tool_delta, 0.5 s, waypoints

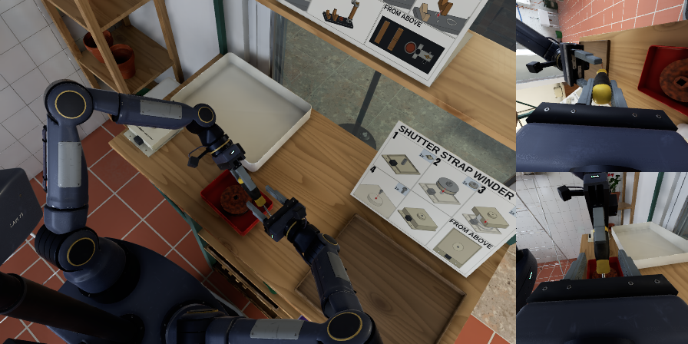R 3 947 426, -67 17 72, 73 0 68, 60. L -30 938 459, 57 55 -61, -38 84 40, 28. Base. Camera 1157, 0 88 47, 100 0 0

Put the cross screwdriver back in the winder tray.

R500500518500500500500 L500500500500500500472 B500500500
